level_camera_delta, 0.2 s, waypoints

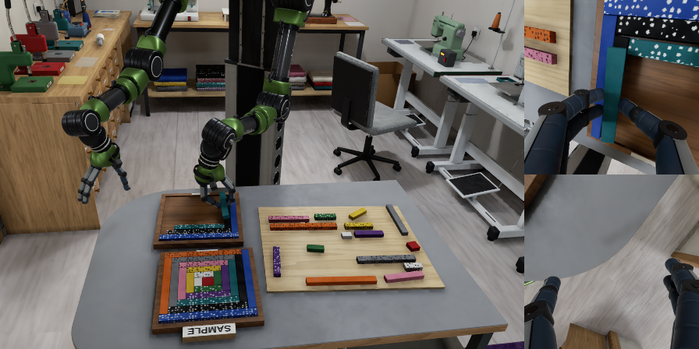R -445 732 1062, -7 98 -19, -62 -19 -76, 126, tips 0 -75 146, 12 74 147, -12 74 147. L -89 760 1069, 34 94 5, -93 34 -16, 15, tips 0 16 145, 12 -16 146, -12 -16 147. Base. Camera 828, 2 52 85, 100 -4 0

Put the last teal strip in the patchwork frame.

R500500500 L483503506500507500485t500493497i500507498m500506498 B500500500
